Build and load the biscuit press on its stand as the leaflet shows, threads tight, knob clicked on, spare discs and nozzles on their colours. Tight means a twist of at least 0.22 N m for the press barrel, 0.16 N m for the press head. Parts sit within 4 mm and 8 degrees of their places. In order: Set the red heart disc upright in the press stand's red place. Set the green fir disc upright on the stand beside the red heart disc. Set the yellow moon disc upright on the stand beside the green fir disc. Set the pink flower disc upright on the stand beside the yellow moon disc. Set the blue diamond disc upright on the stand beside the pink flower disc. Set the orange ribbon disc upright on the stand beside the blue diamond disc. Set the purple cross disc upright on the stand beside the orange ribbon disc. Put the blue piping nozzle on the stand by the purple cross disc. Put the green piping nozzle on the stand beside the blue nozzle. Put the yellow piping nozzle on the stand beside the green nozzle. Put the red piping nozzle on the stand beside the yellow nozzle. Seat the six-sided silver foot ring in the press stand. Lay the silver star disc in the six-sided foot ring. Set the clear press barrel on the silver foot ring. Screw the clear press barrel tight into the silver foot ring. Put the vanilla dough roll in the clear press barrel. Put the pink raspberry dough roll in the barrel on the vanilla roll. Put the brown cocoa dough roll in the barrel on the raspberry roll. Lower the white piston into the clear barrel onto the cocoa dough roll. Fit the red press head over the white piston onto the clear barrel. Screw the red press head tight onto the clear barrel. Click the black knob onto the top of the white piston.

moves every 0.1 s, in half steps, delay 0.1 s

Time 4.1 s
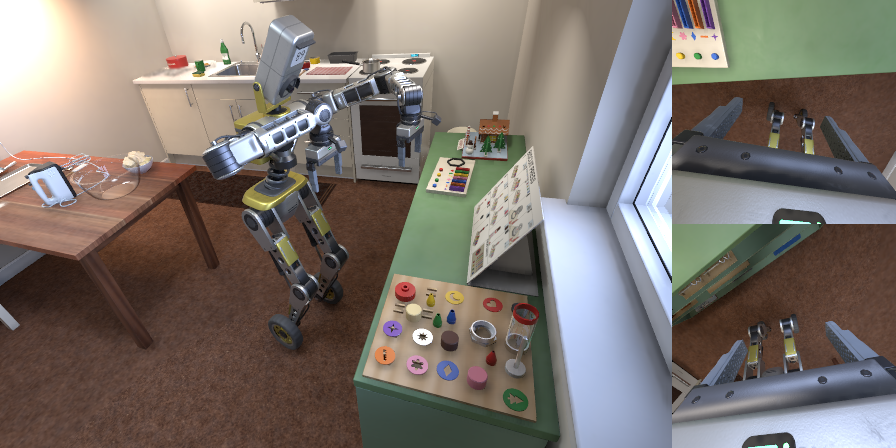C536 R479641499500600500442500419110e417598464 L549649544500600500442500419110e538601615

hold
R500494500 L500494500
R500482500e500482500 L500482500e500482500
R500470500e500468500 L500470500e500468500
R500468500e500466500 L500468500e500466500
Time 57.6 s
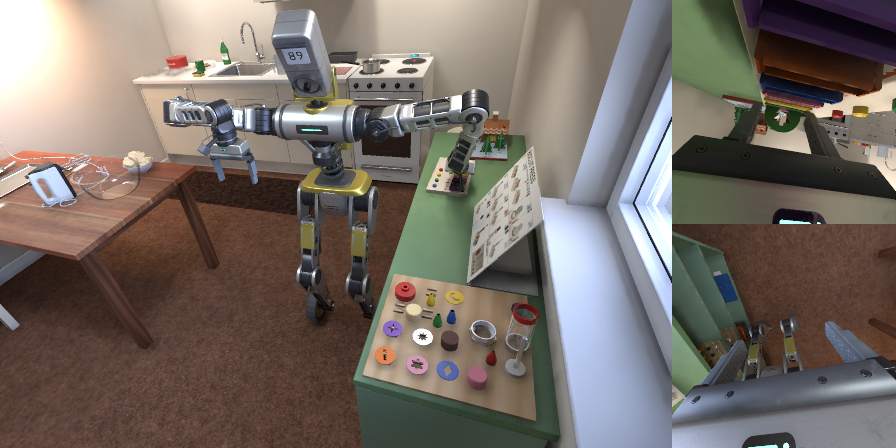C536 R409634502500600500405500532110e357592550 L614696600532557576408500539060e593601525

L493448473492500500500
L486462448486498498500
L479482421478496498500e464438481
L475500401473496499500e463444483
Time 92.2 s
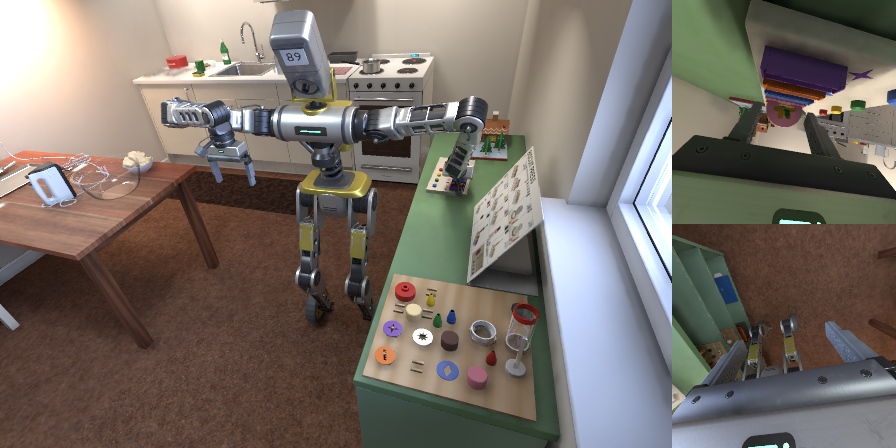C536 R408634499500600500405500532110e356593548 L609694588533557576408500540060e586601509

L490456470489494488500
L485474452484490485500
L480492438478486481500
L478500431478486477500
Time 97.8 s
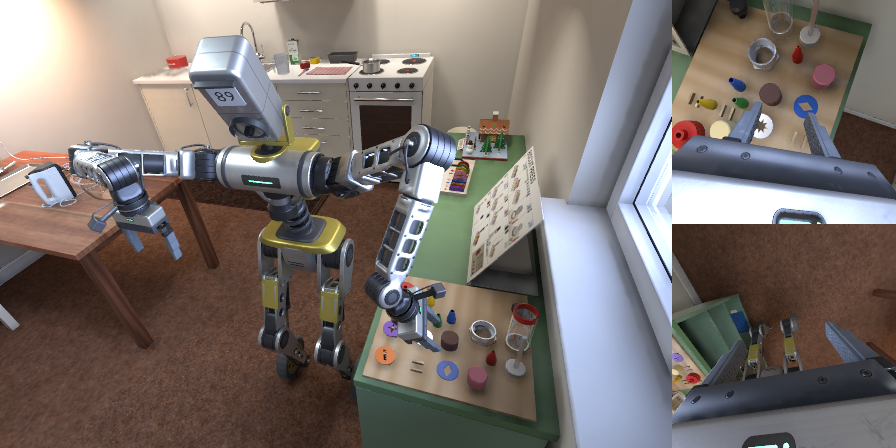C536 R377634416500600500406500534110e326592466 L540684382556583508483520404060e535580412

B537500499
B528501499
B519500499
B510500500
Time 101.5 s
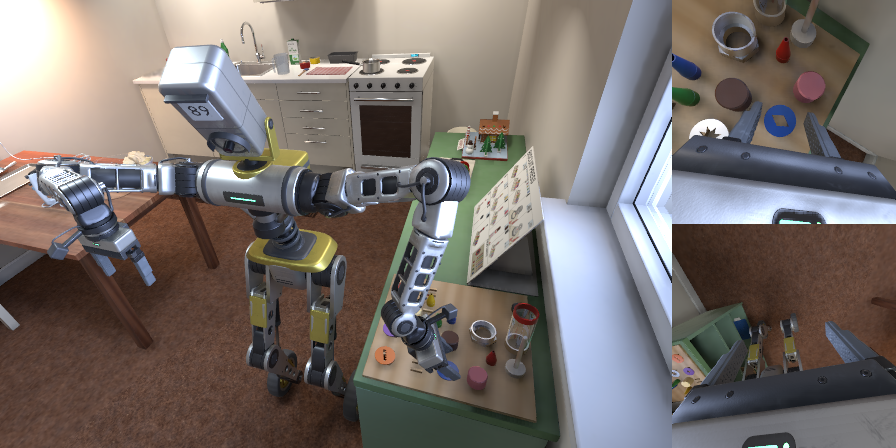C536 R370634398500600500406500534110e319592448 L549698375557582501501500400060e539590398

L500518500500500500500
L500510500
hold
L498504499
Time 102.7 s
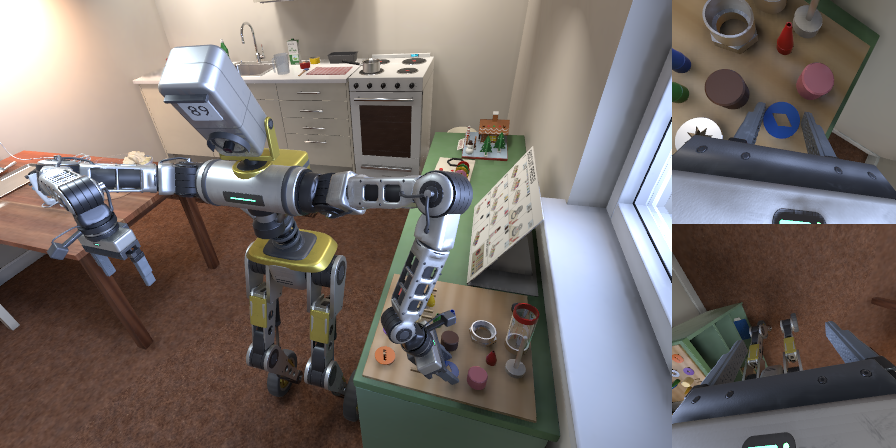C536 R370634398500600500406500534110e319593448 L549704375558582501502500400052e541595397

L499504502499500502497
hold
hold
hold
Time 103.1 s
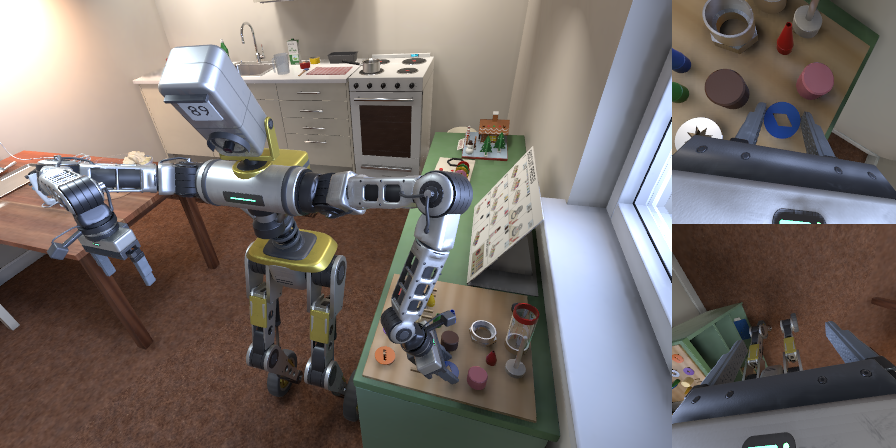C536 R370634398500600500406500534110e319592448 L549704375558582501501500400049e541595397

L499498502
L499490502
L498476501501504502500
L491464502500508506500
L486458504501514511500
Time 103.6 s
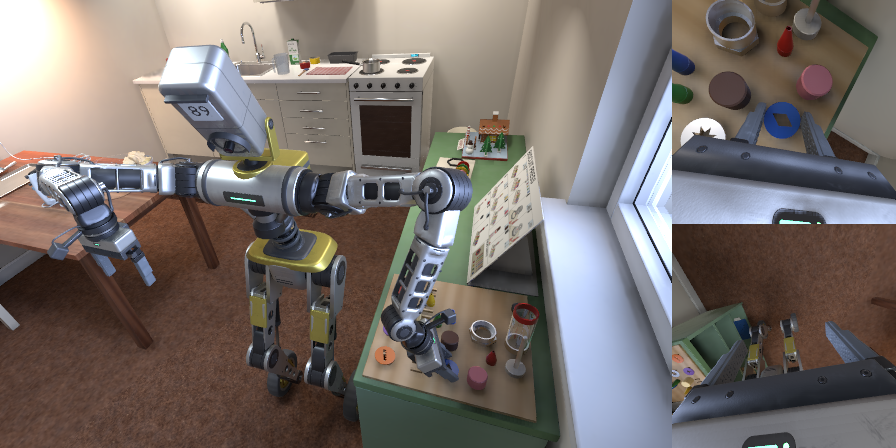C536 R370634398500600500406500534110e319593448 L548703376557582501501500400049e540592397

L482458505502520515500
L481462507503522518500
L481466509501520517500
L486476506500514513500
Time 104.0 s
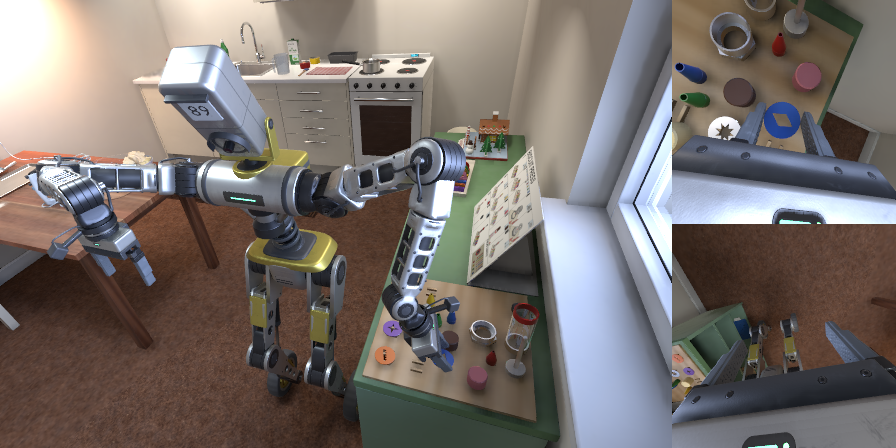C536 R370634398500600500406500534110e319592448 L545693377547588494487501401049e537579404

L491486502502508507500
L496494501501504502500
hold
hold
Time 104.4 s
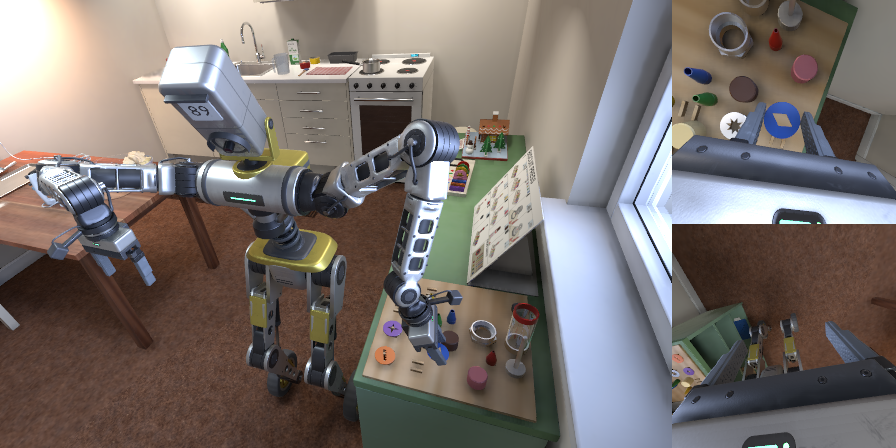C536 R370634398500600500406500534110e319592448 L542689377541591492480500402049e535573407

hold
B499500500
B493500500
B483500500
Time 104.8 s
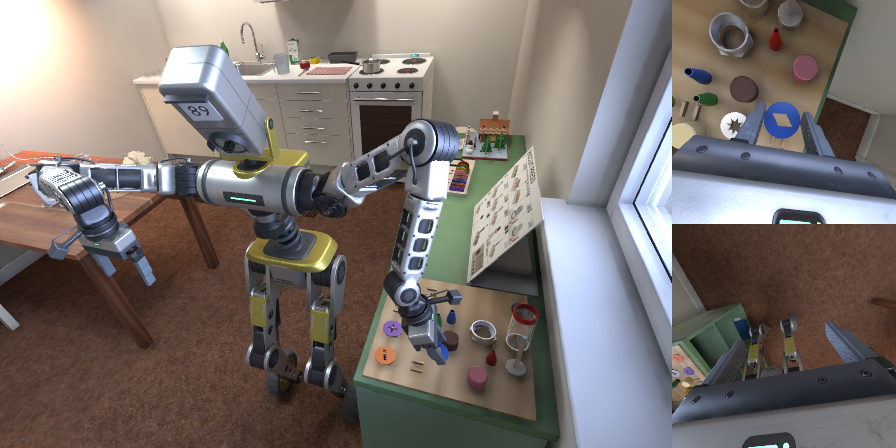C536 R370634398500600500406500534110e319592448 L542689378541591492479500402049e535573408

B471500500
B460500500
B451500500
B444500500
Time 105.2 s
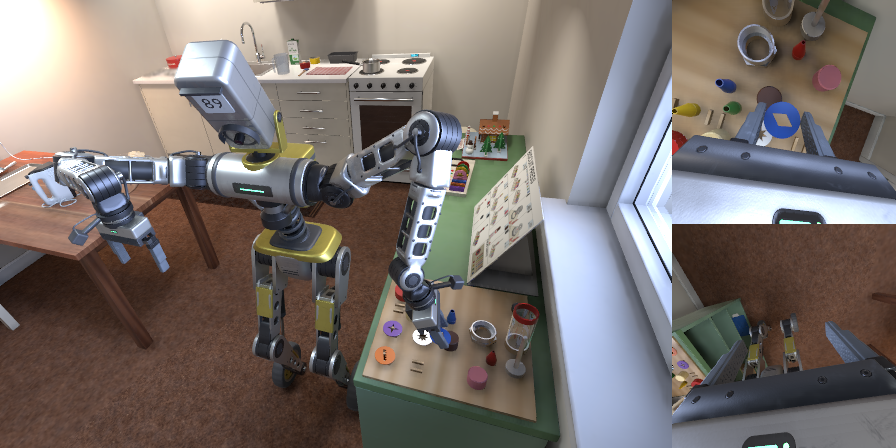C536 R375634411500600500406500534110e323592459 L547689391541591492479500402049e539574418

B438500500
B435500500
B434500500
B435500500
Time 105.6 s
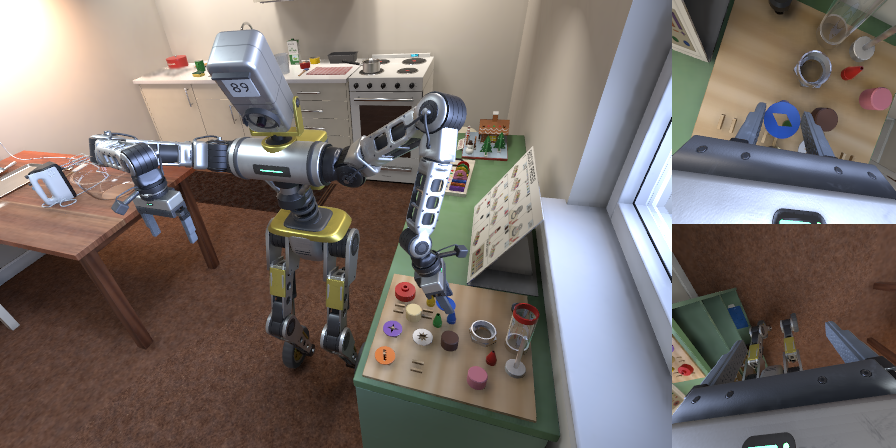C536 R384634437500600500406500534110e332592483 L556689416541591492479500402049e548574443

B439500500
B445500500
B453500500
B462500500
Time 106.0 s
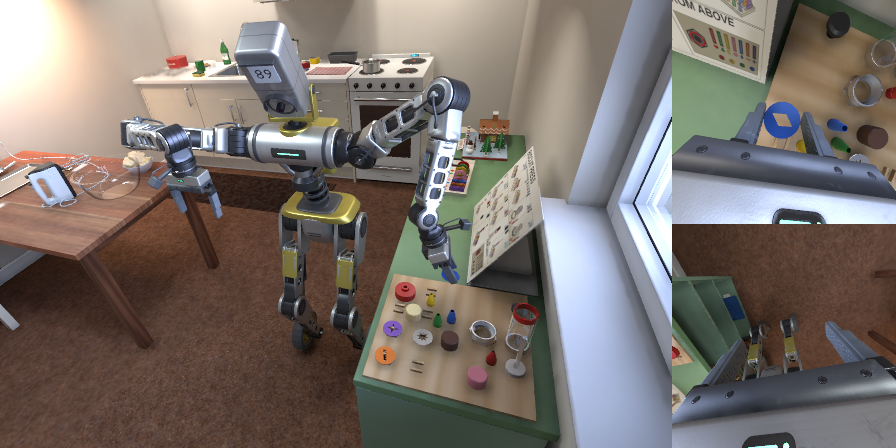C536 R393634461500600500406500534110e341592508 L565689440541591491479500402049e557574468

B473500500
B484500500
hold
hold
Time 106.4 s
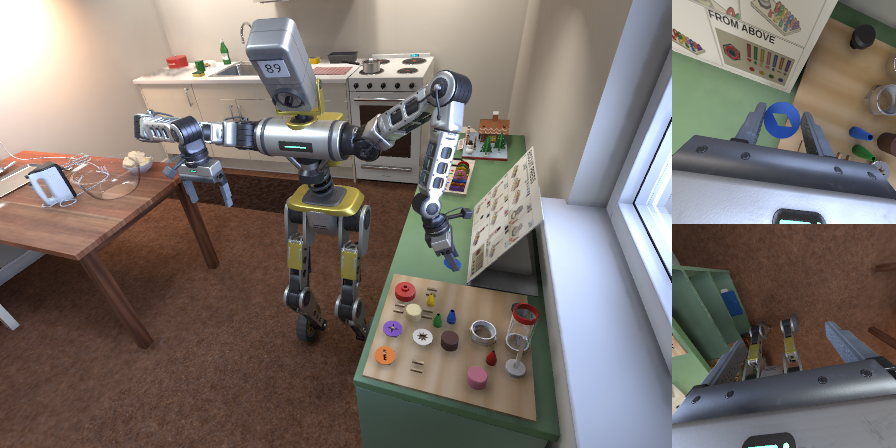C536 R397634471500600500406500534110e346592520 L569689450541591491479500402049e561574480

hold
hold
hold
hold
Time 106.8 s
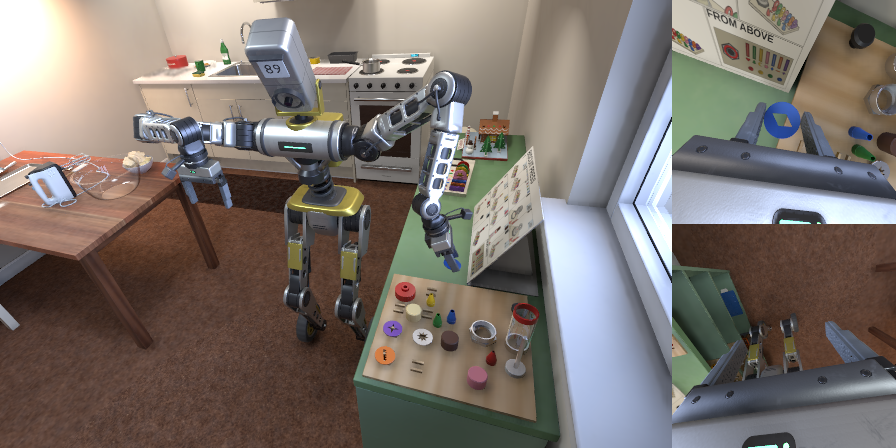C536 R396634470500600500406500534110e345592520 L569689450541591492479500402049e561574479

hold
L503500511501504502500
L505500524504510507500
L506502543504516514500
L510502559508522517500
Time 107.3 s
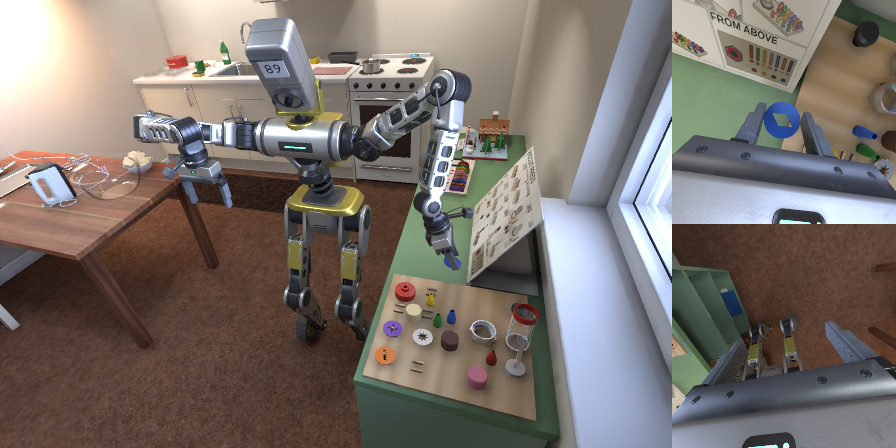C536 R396634470500600500406500534110e346592520 L569689451540591491477501403049e561572481

L513502570509528519500
L514502573510530522500
L514502575510528522500
L514500575511528520500
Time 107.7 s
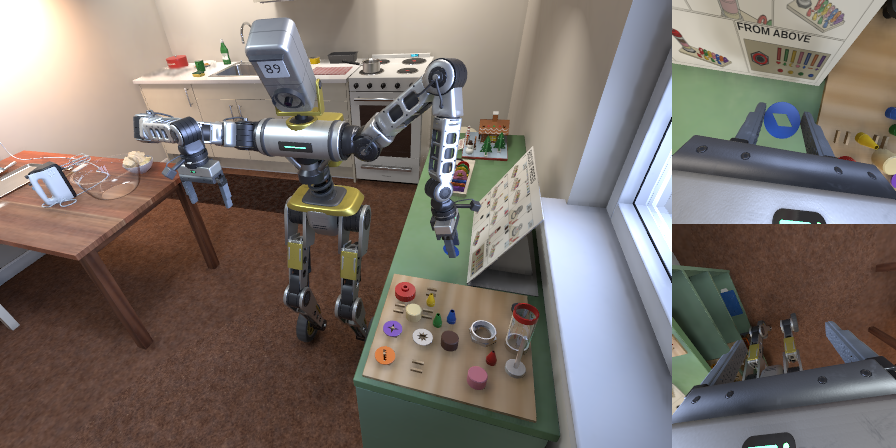C536 R396634470500600500406500534110e346593520 L572690466524597491457502410049e560567489

L514502575511528520500
L517502578513528518500
L517500578516528517500
L516500575518528518500
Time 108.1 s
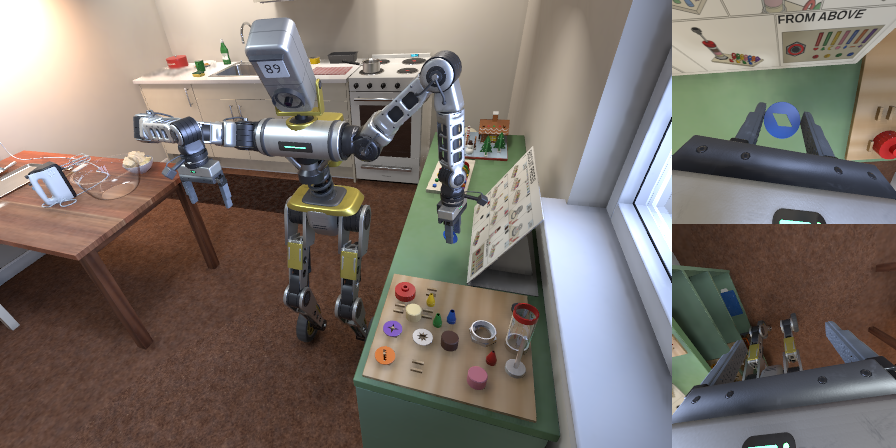C536 R396634470500600500406500534110e346593520 L575690483508600496439501421049e558564489

L517500578518528516500
L518500580518528516500
L518500580518528516500e509530467
L519500578519530514500e512534466
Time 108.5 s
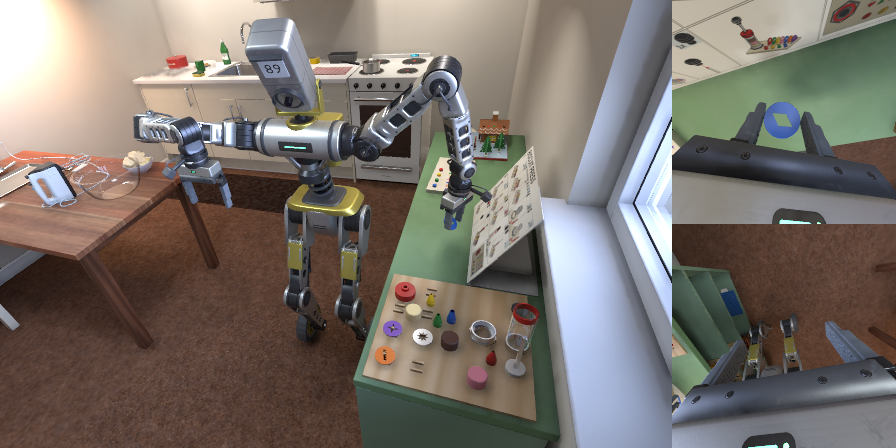C536 R396634470500600500406500534110e346592520 L579690500496600508423502436049e558568484

L519500576519530512500e514538467
L521498577519528512500e514542467
L521498579522528511500e515544471
L523498579523528507500e515544475
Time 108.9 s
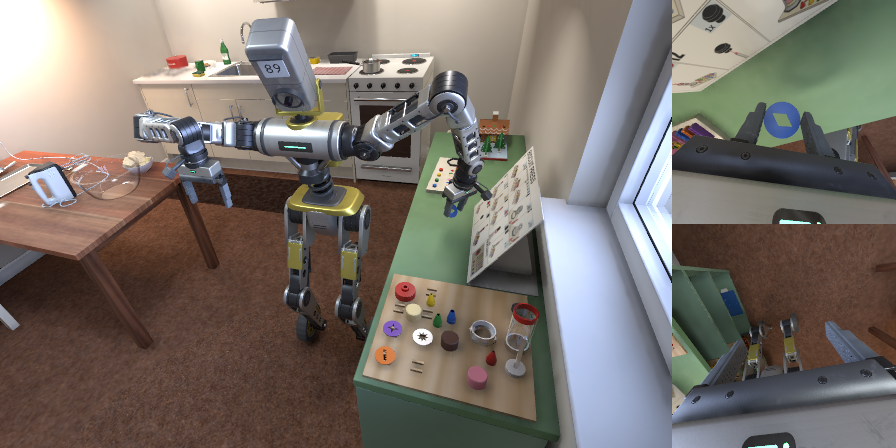C536 R396634470500600500406500534110e345592520 L583690516489596524411501454049e561576476

L523498579523528507500e516544480
L523498578521528506500e517544484
L523498578522528504500e518546489
L523498578524530505500
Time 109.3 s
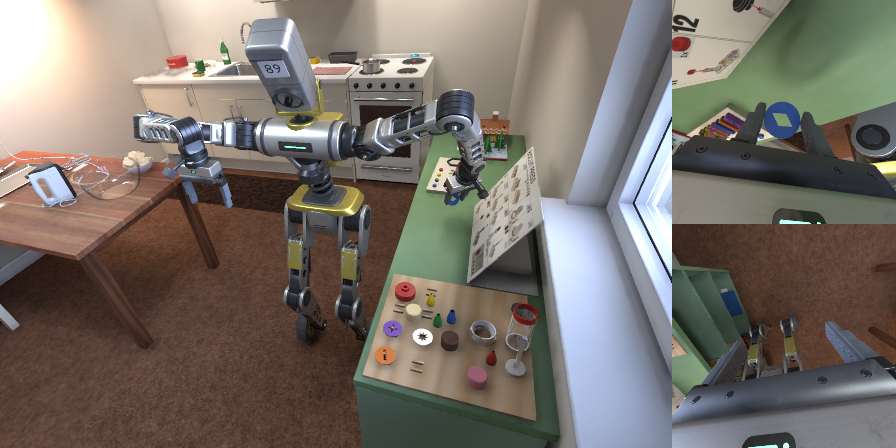C536 R396634470500600500406500534110e346592520 L588689534491591541403502475049e565585472

L523498578524530505500
L523496578524528503500e522536509
L525496578523528500500e523532513
L528496577524530497500e525528522
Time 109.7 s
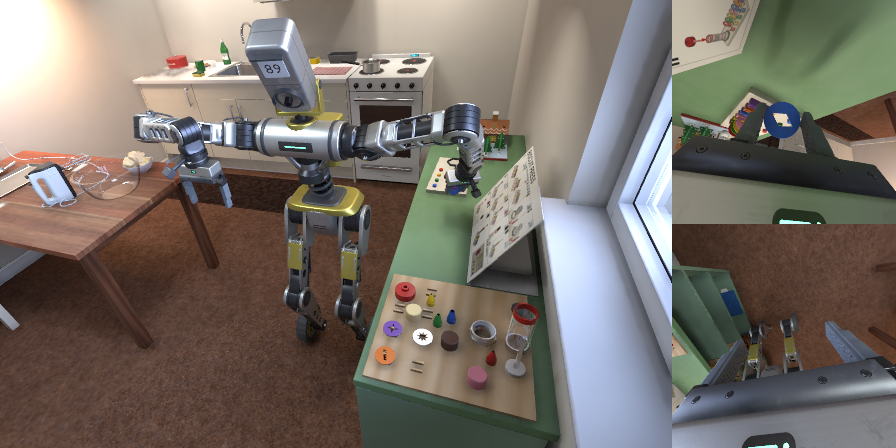C536 R396634470500600500406500534110e346593520 L593689550499582558400501496049e570593473

L528496577524530497500e529522536
L527494579524528497500e530514546
L528494575523528494500e532512555
L524494574524528497500e529518550
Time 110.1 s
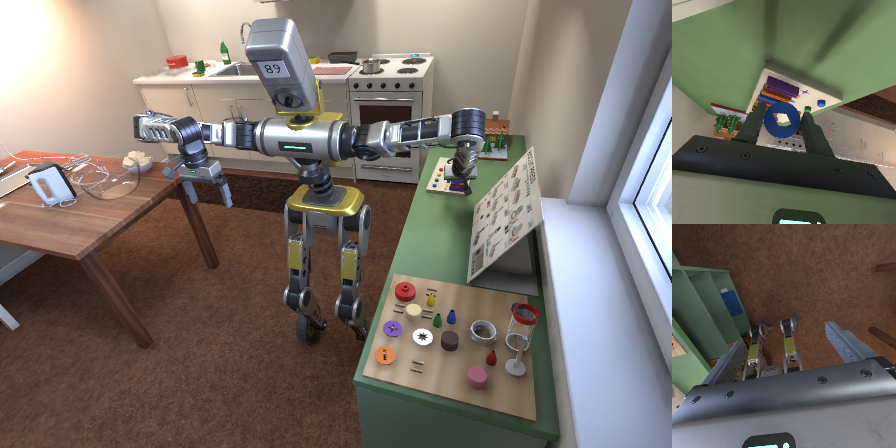C536 R396634470500600500406500534110e346592520 L599688567514571569402502519049e576598480

L522498561518524497500
L517498549516520496500
L512498531509514496500
L506498514504506499500
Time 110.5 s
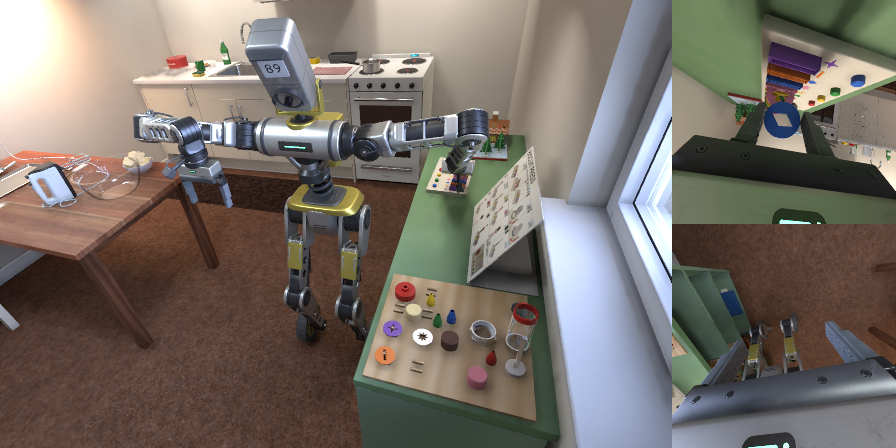C536 R396634470500600500406500534110e346592520 L604687580527561575406500534049e581603489

hold
L499500502
hold
hold
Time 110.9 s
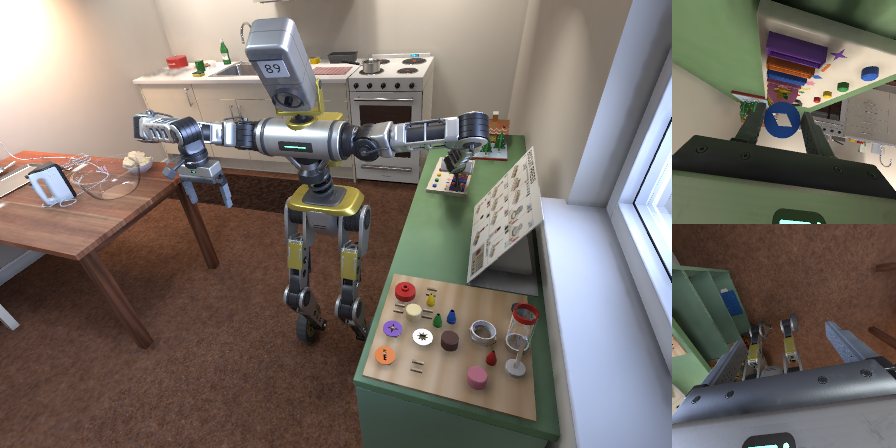C536 R396634470500600500406500534110e345592520 L605687583531558575408500539049e582605490

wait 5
L498500499
hold
hold
hold
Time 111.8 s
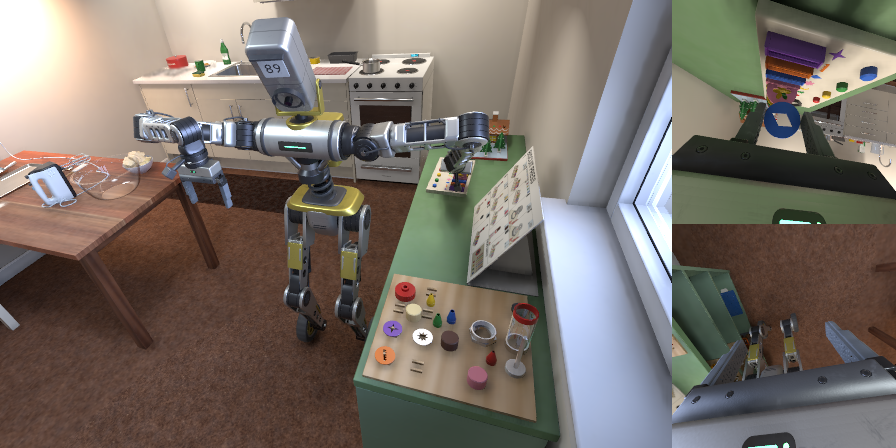C536 R396634470500600500406500534110e346592520 L605687583531558575408500538049e582605490

L502508499501502498500
L505516497
L506524495
L506528495502502501500
L503530497
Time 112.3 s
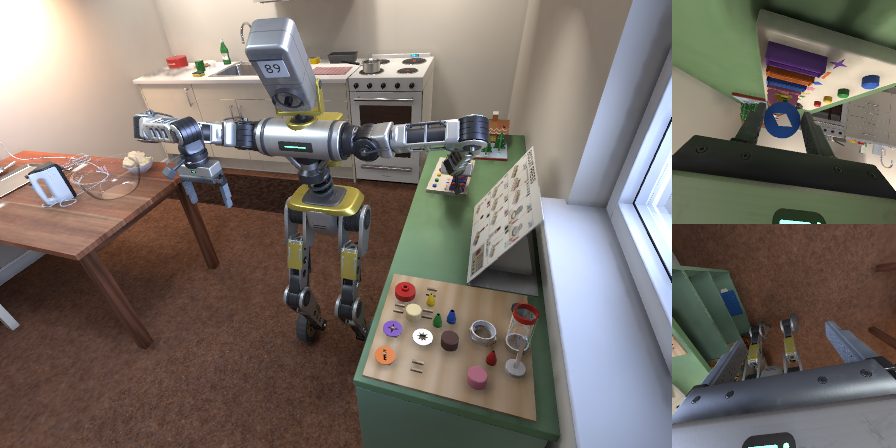C536 R396634470500600500406500534110e346592520 L605689582532558575408500539049e582607490

L502526501
L500524500
L500522500
L500516500
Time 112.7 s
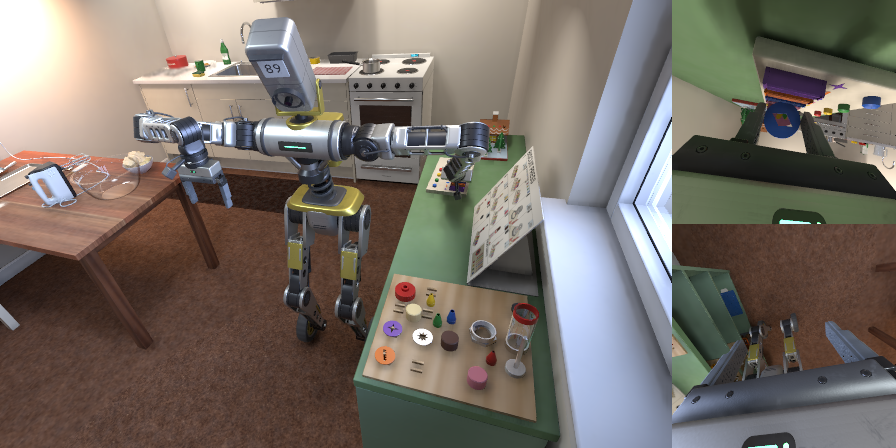C536 R396634470500600500406500534110e346592520 L606696582533557575408500540049e583613490

L501508498
L500504500
hold
L500500500
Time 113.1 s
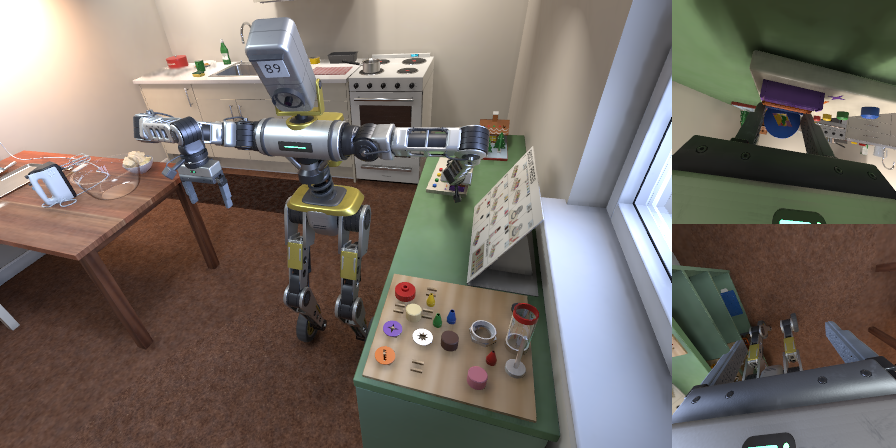C536 R396634470500600500406500534110e346592520 L606698582533557575408500540049e583615491

hold
L500500500501500498511
hold
L498500499500500500500
hold
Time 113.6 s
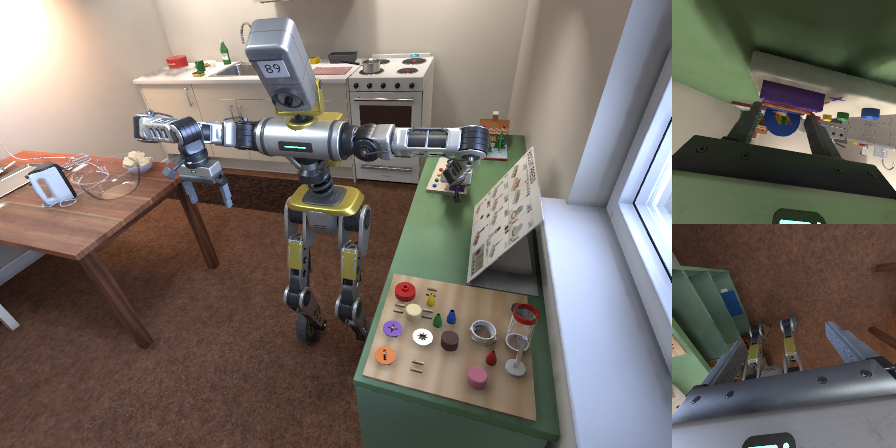C536 R396634470500600500406500534110e345592520 L606698582533557575408500540061e583615491

L500498500
L500492500
L500482500
L501462498
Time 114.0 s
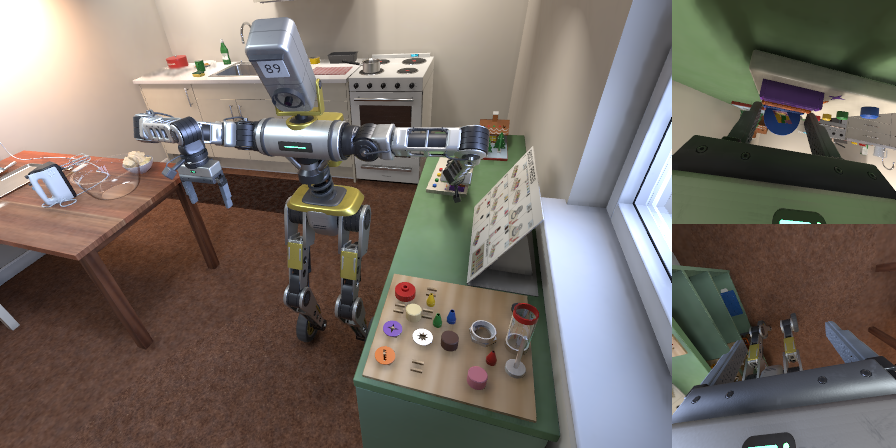C536 R396634470500600500406500534110e346592520 L606697582533557575408500540060e583614491

L498444493498500501500
L488446476493500502500
L480460455491500504500
L470482431486502504500
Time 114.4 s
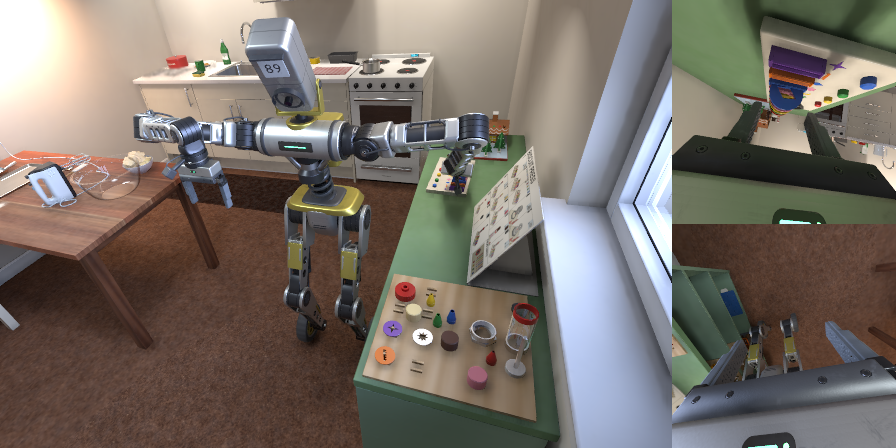C536 R396634470500600500406500534110e346592520 L605689581533558575408500540060e581603489

L461498412481502507500
L456506402479504508500
L455508397477504508500
L455508397477502506500
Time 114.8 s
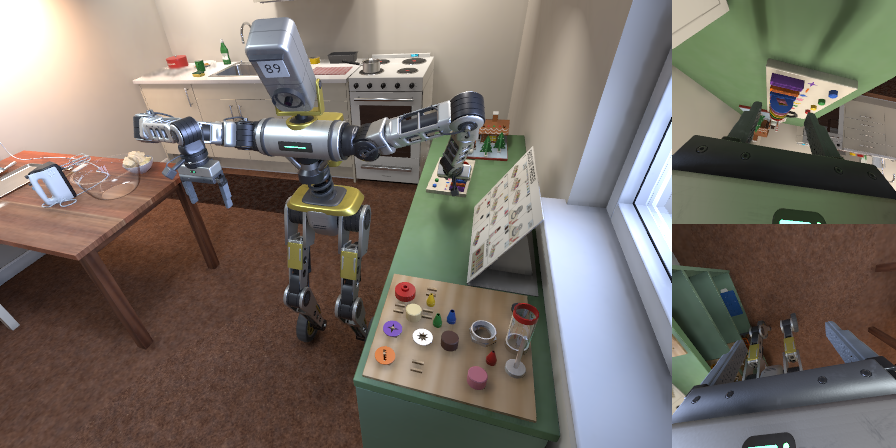C536 R396634470500600500406500534110e346592520 L598685564531567567409501541060e574589485

L455508397477502506500
L456508400477502508500
L456508400477502508500
L455508397477502508500
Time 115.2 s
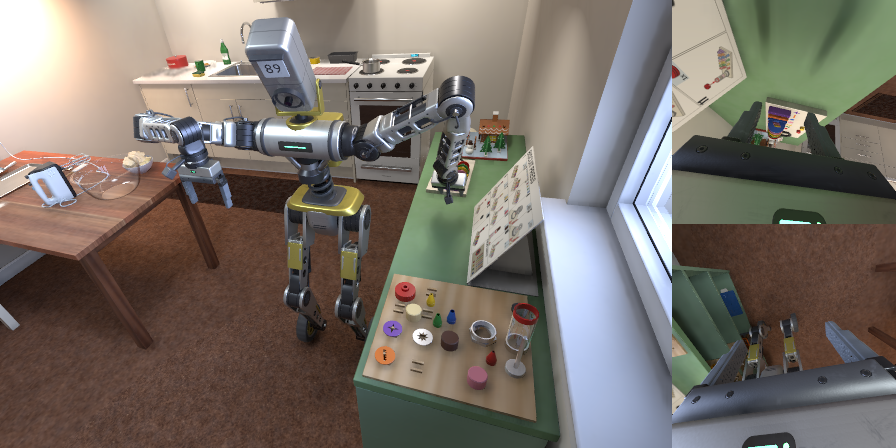C536 R396634470500600500406500534110e346592520 L588687542529579554410504543060e566578481

L453508395477502508500
L455508397477502508500
L454506399479502508500
L454506399479500508500
